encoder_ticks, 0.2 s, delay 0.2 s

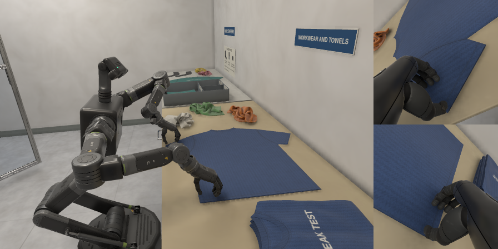R joints -48 93 57 106 77 -53 23, 496 -462 831, 0 0 -100, 100 0 0, 41, tips 15 19 124, 21 75 125, 4 75 125, -12 76 122, -28 78 109. L joints 121 20 -109 136 61 -85 120, 381 34 830, 0 0 -100, -100 0 0, 41, tips 15 -19 124, 21 -75 125, 4 -75 125, -12 -76 122, -27 -78 109. Torso joints 165. Base. Camera 355 -1276 1458, 9 92 -37, 99 -12 -6
1499,3101,2697,3254,2923,1448,2311,41,15,19,124,21,75,125,4,75,125,-12,76,122,-28,78,109,3423,2281,806,3600,2736,1079,3414,41,15,-19,124,21,-75,125,4,-75,125,-12,-76,122,-27,-78,109,165,0,0,2048

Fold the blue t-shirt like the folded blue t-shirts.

1494,3103,2691,3250,2921,1459,2312,42,15,19,124,21,75,125,4,76,125,-12,76,122,-27,78,109,3417,2278,801,3601,2729,1078,3419,41,15,-19,124,21,-75,125,4,-75,126,-12,-75,122,-27,-78,109,165,0,0,2048
